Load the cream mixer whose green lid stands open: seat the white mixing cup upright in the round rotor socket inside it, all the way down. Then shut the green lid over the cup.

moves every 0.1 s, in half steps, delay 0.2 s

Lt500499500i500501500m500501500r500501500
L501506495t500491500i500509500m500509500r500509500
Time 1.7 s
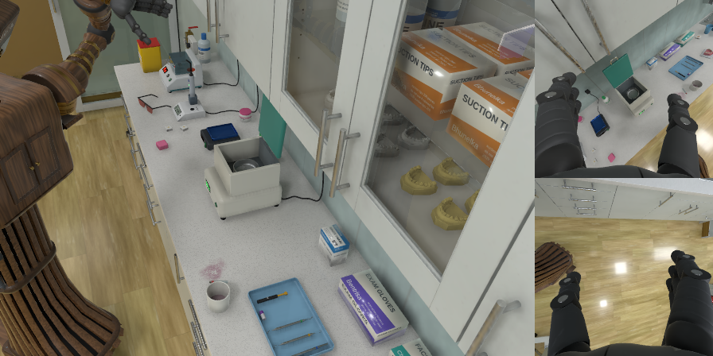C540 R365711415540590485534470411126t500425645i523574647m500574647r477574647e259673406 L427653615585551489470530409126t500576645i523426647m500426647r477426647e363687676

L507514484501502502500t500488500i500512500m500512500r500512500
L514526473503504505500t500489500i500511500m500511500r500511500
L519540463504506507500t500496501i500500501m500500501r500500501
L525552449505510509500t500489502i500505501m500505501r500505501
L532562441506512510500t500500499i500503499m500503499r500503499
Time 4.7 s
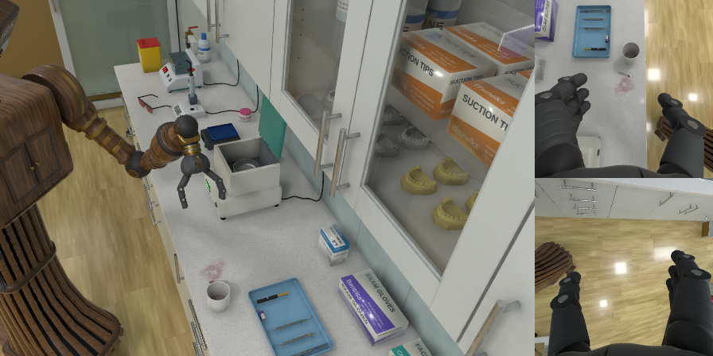C540 R365711415540590485534470411126t500425645i523574647m500574647r477574647e259673406 L467761526523581445405507470103t500561645i523441646m500441646r477441646e402775590

L524574432504516502500
L524572432504516502500
L522568433505514504500
L523566434505514504500
L521558443502512503500
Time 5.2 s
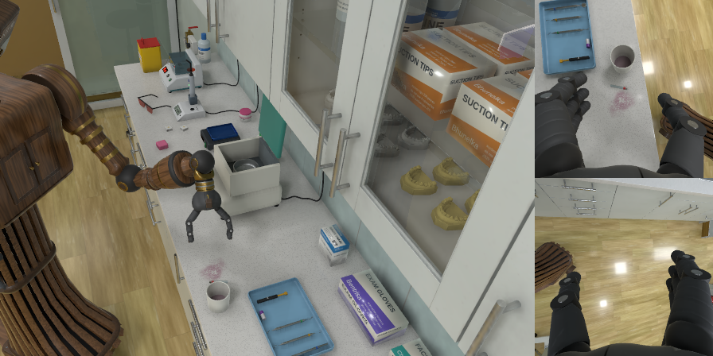C540 R365711415540590485534470411126t500425645i523574647m500574647r477574647e259673406 L473782507510583445401503487103t500561645i523441646m500441646r477441646e398775571

L516548453501508502500
L513534467503506501500
L511522479
R498498501 L505510490500500500500
hold
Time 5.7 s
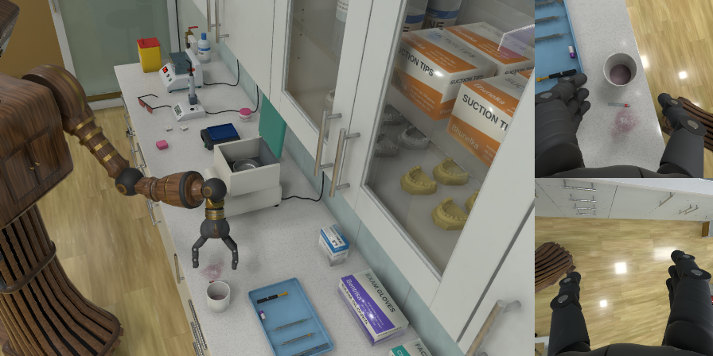C540 R365711415540590485534470411126t500425645i523574647m500574647r477574647e259673406 L477796493502585448400500497103t500561645i523441646m500441646r477441646e401769560

L500498500
hold
L500500500
L502508496
L504516488t500497500i500503500m500503500r500503500
L508528479t500494500i500505500m500505500r500505500
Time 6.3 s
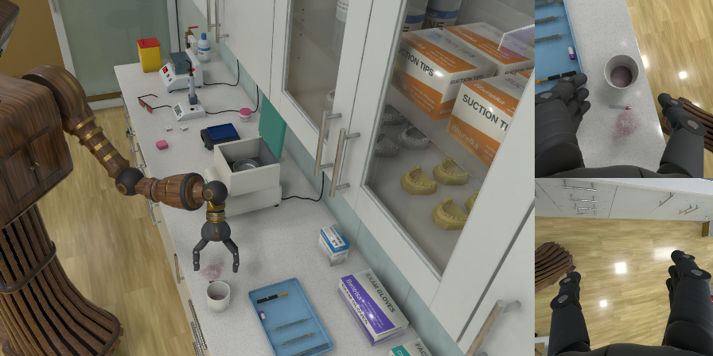C540 R365711415540590485534470411126t500425645i523574647m500574647r477574647e259673406 L477797492502585447400500496103t500561645i523441646m500441646r477441646e401769559

L509538473t500495500i500506500m500506500r500506500
L507544470
L505546469t500498500i500503500m500503500r500503500
L501540474t500498500
L499528479t500499500i500502500m500502500r500502500
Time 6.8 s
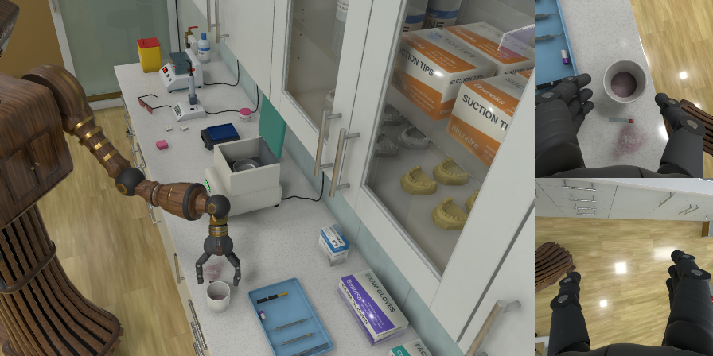C540 R365711415540590485534470411126t500425645i523574647m500574647r477574647e259673406 L479807485501585448400500497092t500556645i523446646m500446646r477446646e402766556

L501520486i500502500m500502500r500502500
L500518488t500492500i500510500m500510500r500510500
Lt500488500i500513500m500513500r500513500
L499502498t500489500i500512500m500512500r500512500
Lt500492500i500505500m500505500r500505500
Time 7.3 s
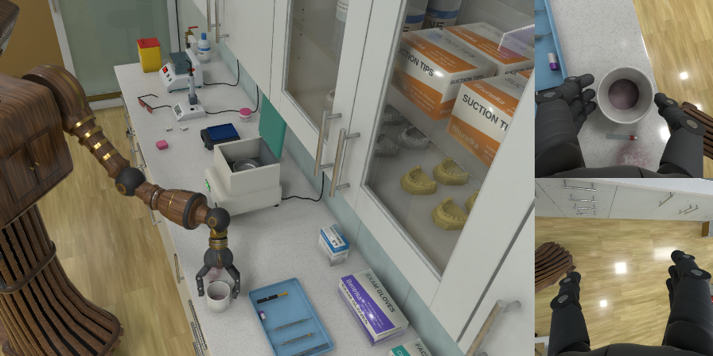C540 R365711415540590485534470411126t500425645i523574647m500574647r477574647e259673406 L480815480502585447400500497082t500552645i523453646m500453646r477453646e403763552

Lt500504500i500500501m500501500r500500501
Lt500499500i500501500m500504500r500501500
Lt500494500i500505500m500507500r500504500
Lt500489500i500506499m500507500r500506499
L500488500t500490500
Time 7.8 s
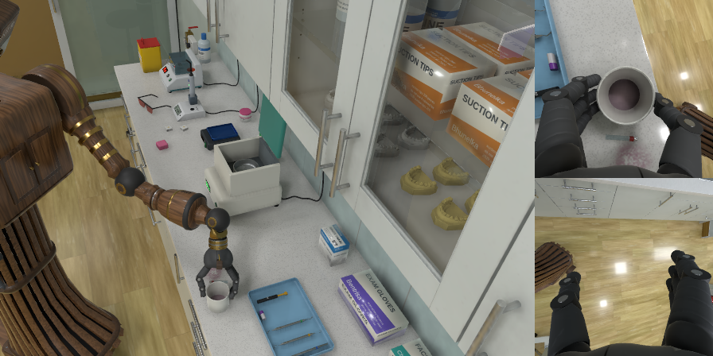C540 R365711415540590485534470411126t500425645i523574647m500574647r477574647e259673406 L480815480502585447400500496071t500548645i523460647m500459646r477460647e403763552

L500474500t500487499i500508499m500512499r500508499
L499456503t500487499i500509499
L500438507m500513499
L498424520500494500500
L496416535500488500500r500504500
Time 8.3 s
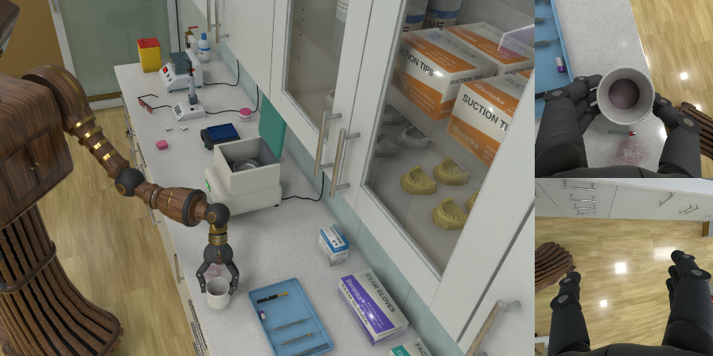C540 R365711415540590485534470411126t500425645i523574647m500574647r477574647e259673406 L480808481502585447400500496068t500546645i523463646m500460647r477466646e403763552

L493422554500484500500
L491430571500478500500
L490442583499474503500
L490448588499472503500
L490454591501470502500
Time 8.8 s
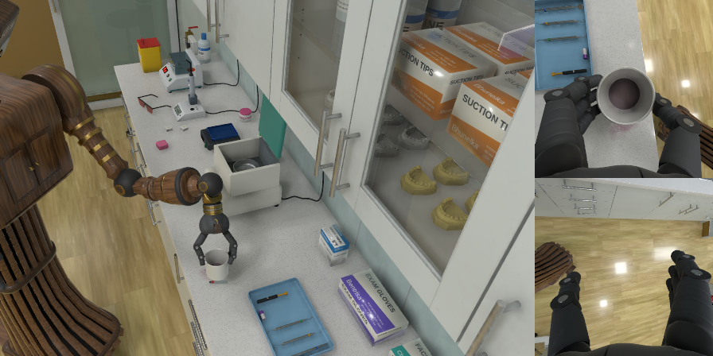C540 R365711415540590485534470411126t500425645i523574647m500574647r477574647e259673406 L478787494511585448402501481068t500546645i523463646m500460647r477466646e400769557

L489458593501468502500
L489460593500466500500
L487462594500466500500
L489466593501464502500
L490468591501464502500
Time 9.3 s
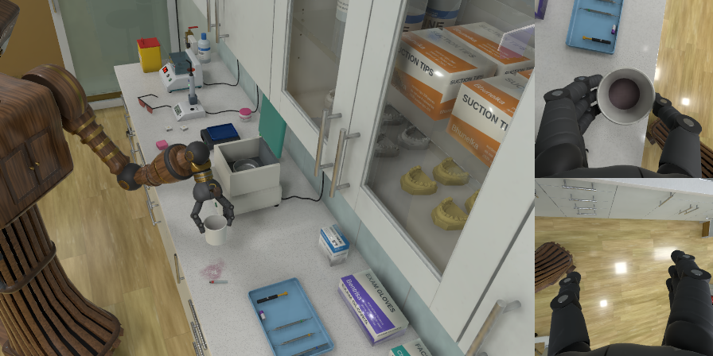C540 R365711415540590485534470411126t500425645i523574647m500574647r477574647e259673406 L475775520526585454412500452068t500546645i523463646m500460647r477466646e398776574

L487470587500464500500
L486472585500466500500
L488472584501466502500
L489474582501464502500
L488476580500464500500
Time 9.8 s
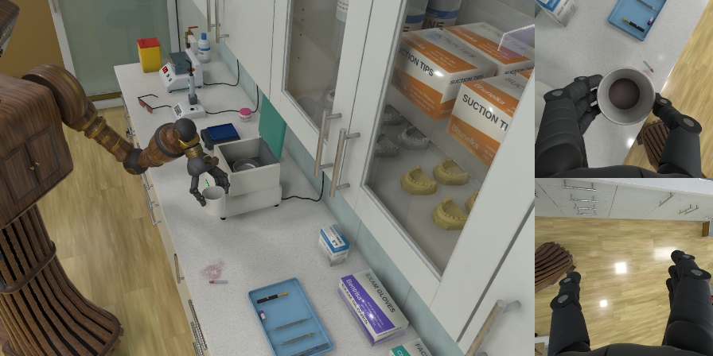C540 R365711415540590485534470411126t500425645i523574647m500574647r477574647e259673406 L472766545540585465434500425068t500546645i523463646m500460647r477466646e398777597

L488478577500466500500
L488480577500466500500
L488480577500466500500
L487482576500464500500
L488482573500464500500
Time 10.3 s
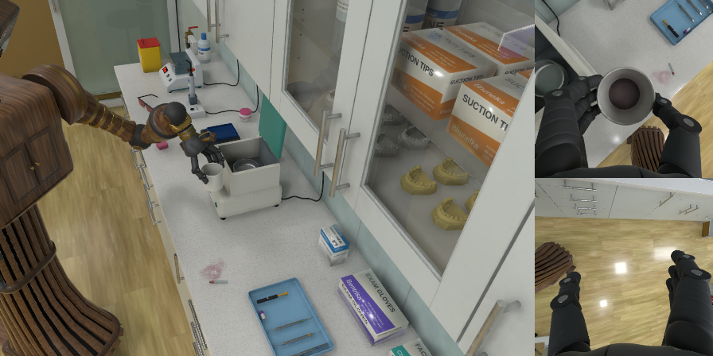C540 R365711415540590485534470411126t500425645i523574647m500574647r477574647e259673406 L469760567549585480463500407068t500546645i523463646m500460647r477466646e398768624

L488484573501466502500
L489484570501468502500
L491486559500472500500
L493490546500478500500
L494492532500484500500
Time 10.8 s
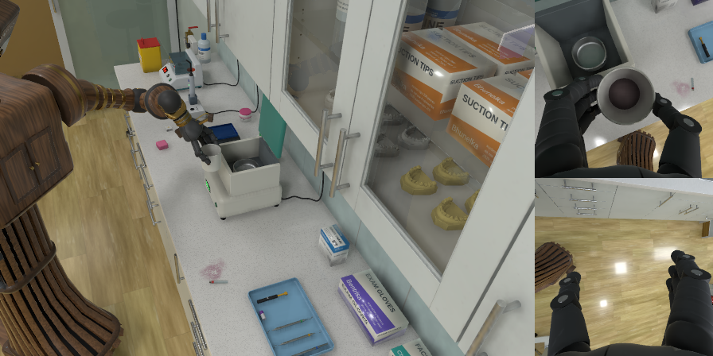C540 R365711415540590485534470411126t500425645i523574647m500574647r477574647e259673406 L466756587553585497494500400068t500546645i523463646m500460647r477466646e395745653

L497494518500490500500
hold
L499500503
hold
hold
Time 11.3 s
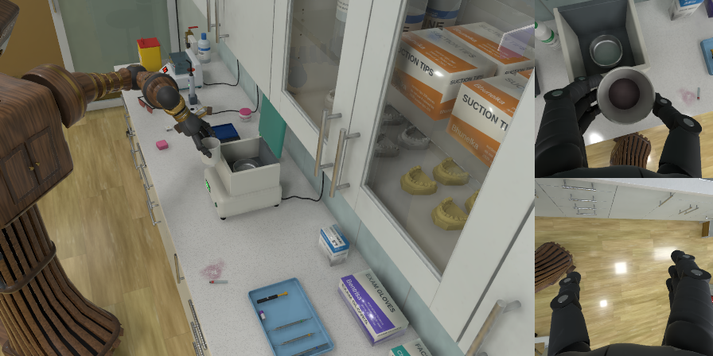C540 R365711415540590485534470411126t500425645i523574647m500574647r477574647e259673406 L465754593553585503505500400068t500546645i523463646m500460647r477466646e392726663

L510498505
L524498513
L537498519
L549498526500498500500
L558500530
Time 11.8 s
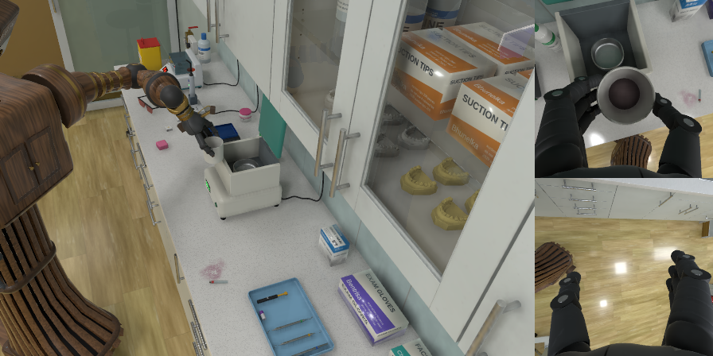C540 R365711415540590485534470411126t500425645i523574647m500574647r477574647e259673406 L469754596553585503505500400068t500546645i523463646m500460647r477466646e392725664

L562500533
L563498534
L563500534
L562508533
L558520530
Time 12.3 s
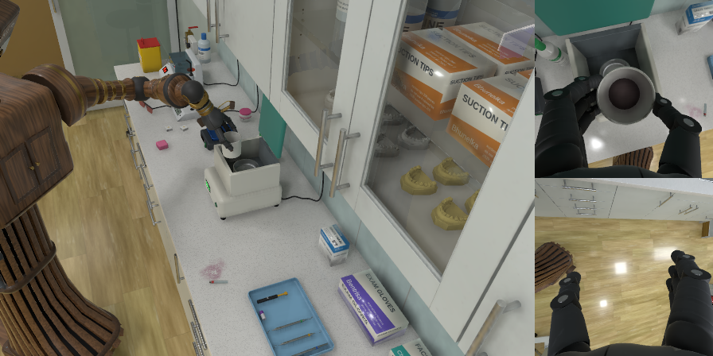C540 R365711415540590485534470411126t500425645i523574647m500574647r477574647e259673406 L486754605552585503506500400068t500546645i523463646m500460647r477466646e396735658

L542540523
L524560513
L509568506
L501568502
L498562501500498500500
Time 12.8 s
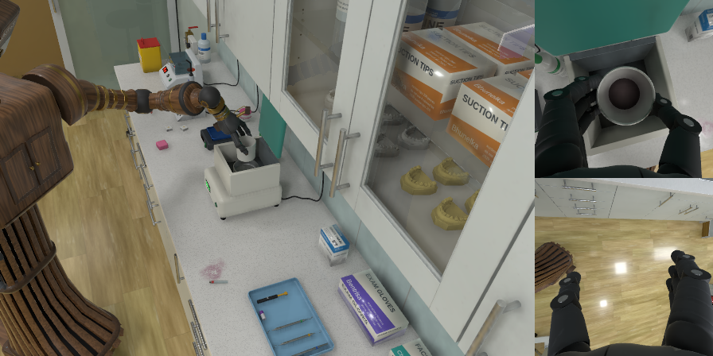C540 R365711415540590485534470411126t500425645i523574647m500574647r477574647e259673406 L498766611552585503506500400068t500546645i523463646m500460647r477466646e398745650

L497554499
L500540500
L500528500
L500518500
L497514499
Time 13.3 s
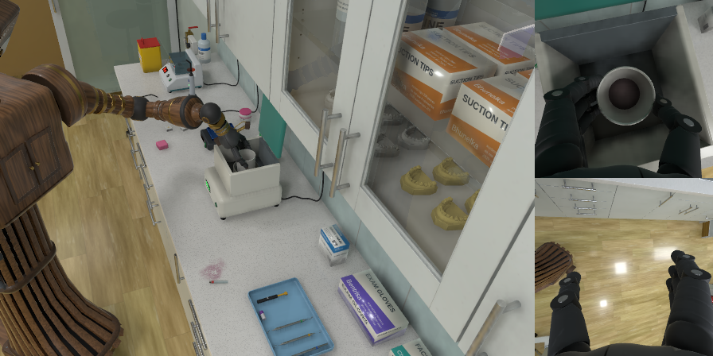C540 R365711415540590485534470411126t500425645i523574647m500574647r477574647e259673406 L498780611552585504507500400068t500546645i523463646m500460647r477466646e394752648

L497508499
hold
hold
hold
L500500500
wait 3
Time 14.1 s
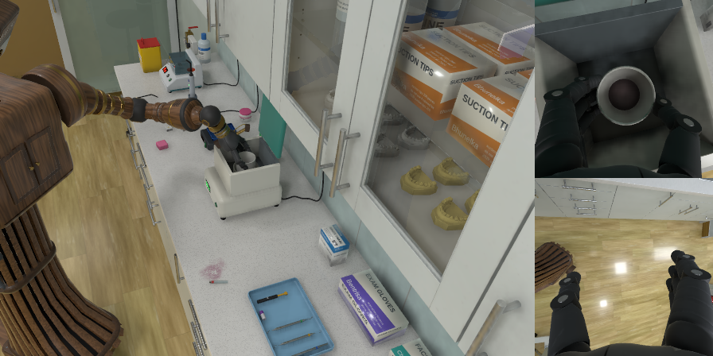C540 R365711415540590485534470411126t500425645i523574647m500574647r477574647e259673406 L497783611552585504507500400068t500546645i523463646m500460647r477466646e393753648

Lt500492500i500504500m500507499r500503500
Lt500499500i500501500m500501500r500501500
Lt500501500i500499500m500499500r500499500
Lt500502500i500498500m500498500r500497500
Lt500503500i500496500m500496500r500496500
Lt500506500i500491500m500493500r500491500
Lt500509500i500488500m500491500r500485500
Lt500505500
Lt500501500
Lt500498500
L500494500
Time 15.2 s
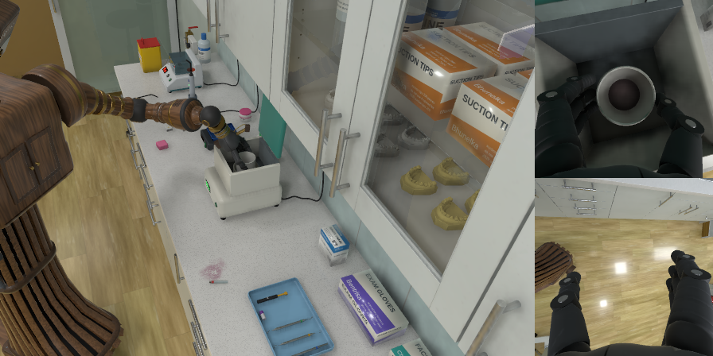C540 R365711415540590485534470411126t500425645i523574647m500574647r477574647e259673406 L497783611552585504507500400087t500555645i523451647m500450647r477452647e393753648

L498480497
L496462493
L491444494
L492430498503504498500
L494424506511514495500
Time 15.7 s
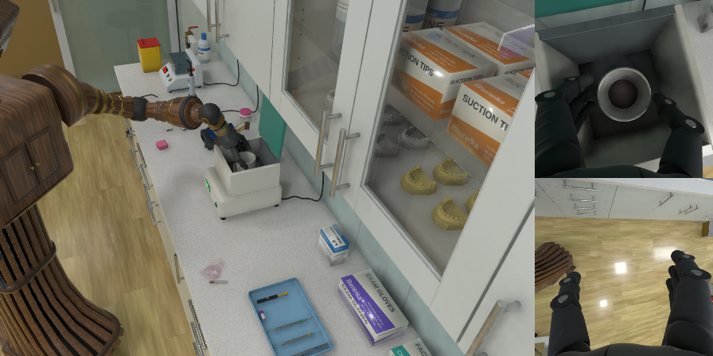C540 R365711415540590485534470411126t500425645i523574647m500574647r477574647e259673406 L497778610552585504507500400086t500553645i523449647m500449647r477449646e394752648

L497430514519522493500
L500444519524524493500
L503456520525524492500
L504460518525524492500
L506460517526524493500
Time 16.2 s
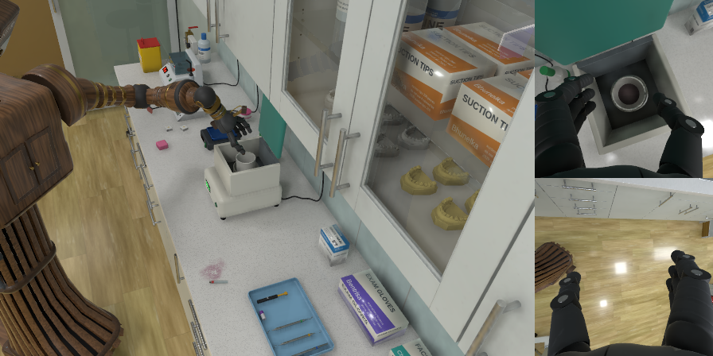C540 R365711415540590485534470411126t500425645i523574647m500574647r477574647e259673406 L496760612557582507493513401086t500553645i523449647m500449647r477449646e396740655

L504462518527524495500
L504462518527522495500
L504462518529522494500
L506462517530522496500
L506462517531520497500
